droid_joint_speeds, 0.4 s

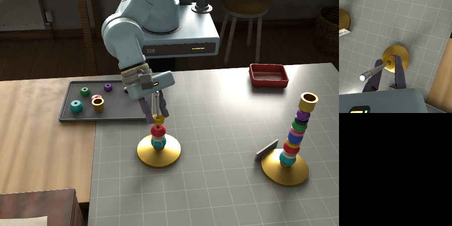R joints -6 45 -31 89 63 52 71, 719 -71 123, 54 28 -79, 46 -89 0, 28. Torso joints 449. Camera 1293 -91 656, -74 8 -67, 10 100 0

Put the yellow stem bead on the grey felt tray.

[-0.09, -0.21, -0.17, -0.19, -0.46, 0.27, 0.39, 1.00, -0.001]
